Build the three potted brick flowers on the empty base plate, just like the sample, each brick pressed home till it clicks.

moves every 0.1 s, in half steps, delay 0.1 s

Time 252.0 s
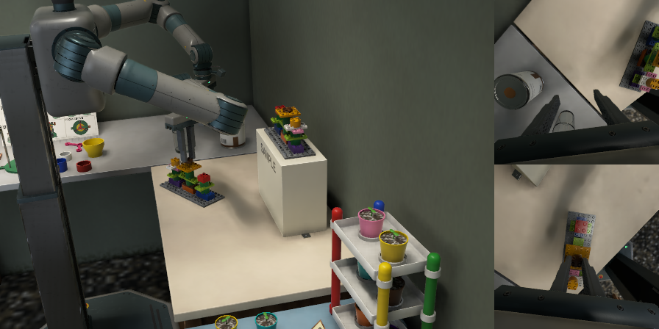C524 R441701701500600500427500432025e480635626 L454691769500600499462499407080e405589829

R500508498500502500500
R500516498
R499520496
R500516498
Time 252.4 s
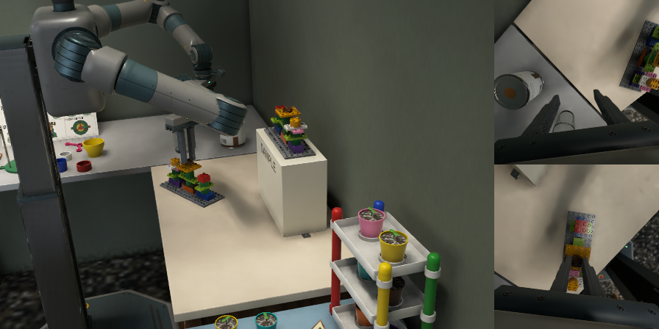C524 R441702701500600500426500432025e479636626 L454691769500600499462499407080e405589830

R498512498
R498510498
R498516498
R498524498
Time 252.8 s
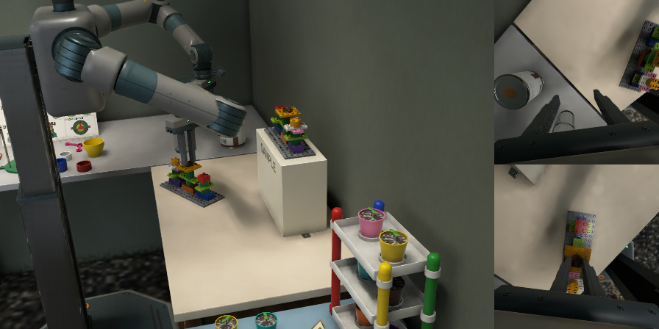C524 R441704701500600500426500432025e479637626 L454691769500600499462499407080e405589830

R497524496
hold
R497512496
R497504496
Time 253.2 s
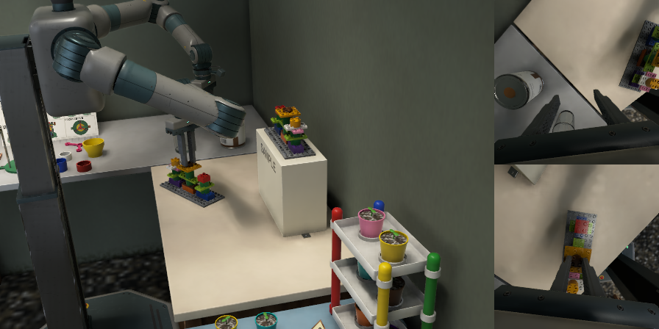C524 R441705701501600500427500432025e478637625 L454691769500600499462500407080e405589829

hold
hold
hold
R498498498
hold
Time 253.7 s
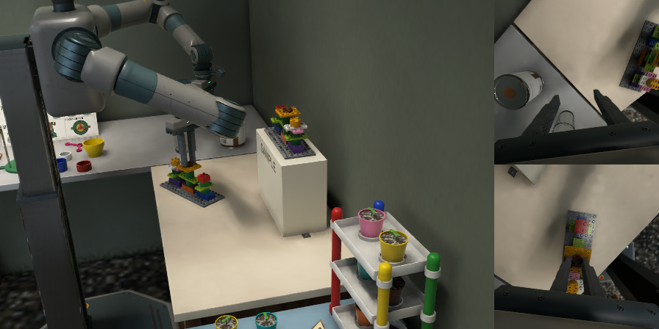C524 R441705701500600500426500432025e479638625 L454691769500600499462499407080e405589829

hold
hold
R498500498500500500524
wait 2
R499496496
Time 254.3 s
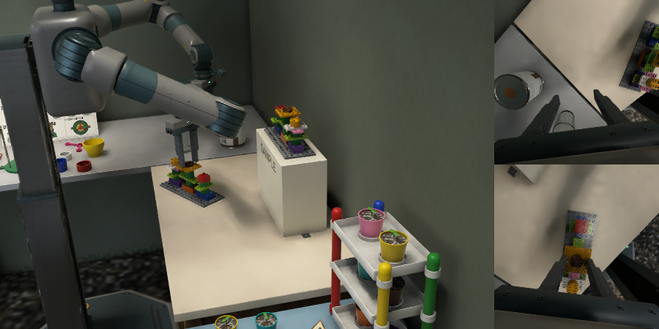C524 R441705701500600500426500432049e478638626 L454691769500600499462499407080e405589830

R499486496
R497470496
R486442501
R470418505500502500540
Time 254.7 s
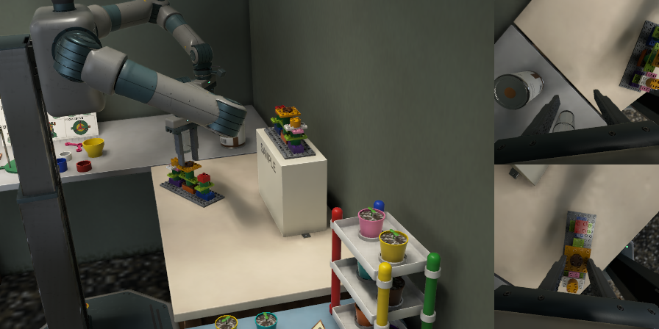C524 R441703701500600500426500432049e479637626 L454691769500600499462499407080e405589830

R442406515500502500540
R414406520500500500530e514442591
R391414526e509438614
R383422527e506418631
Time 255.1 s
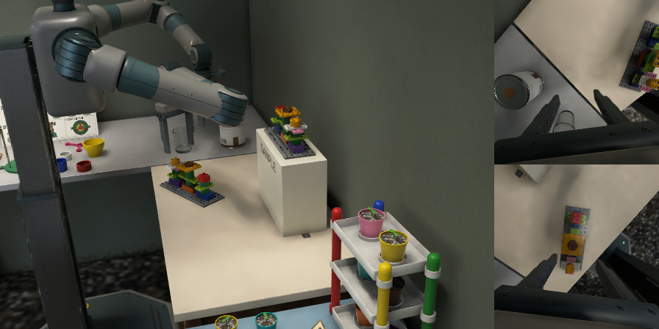C524 R432689704500600500426501433090e481632633 L454691769500600499462499407080e405589830

R383436525e493436627
R392452522e482458615
R417480515
R447502508
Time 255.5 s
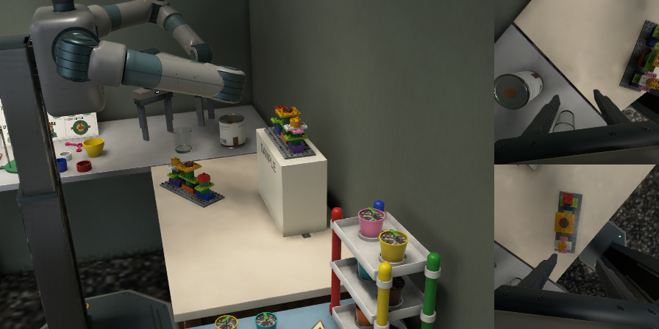C524 R415679708501600500426501433090e480621654 L454691769500600499462499407080e405589830

R472510501
R487508498
hold
hold
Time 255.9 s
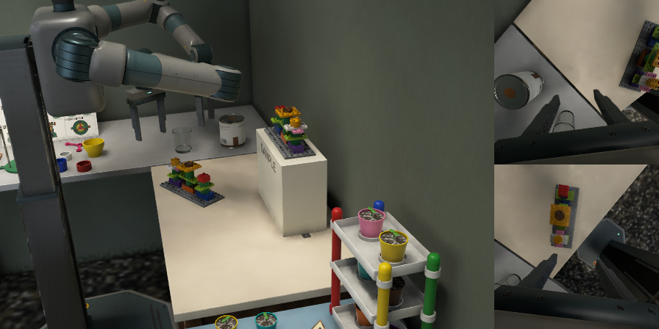C524 R410680709501600500426500433090e477622660 L454691769500600499462499407080e406589829

hold
R498500498
hold
hold
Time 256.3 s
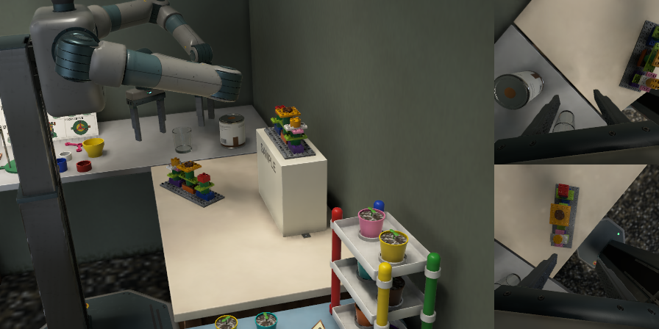C524 R410680709500600500426500432090e477622660 L454691769500600499462499407080e405589829

hold
hold
hold
hold
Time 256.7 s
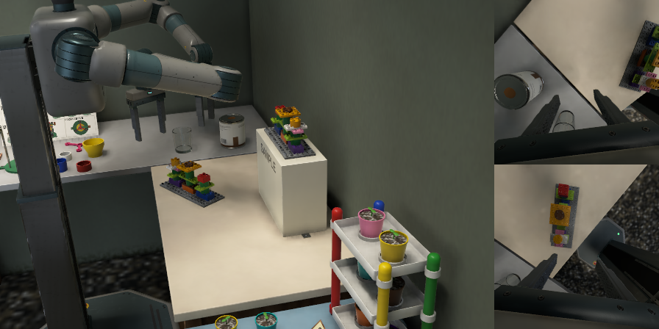C524 R410681709500600500426500432090e477622660 L454691769500600499462499407080e405589829

done
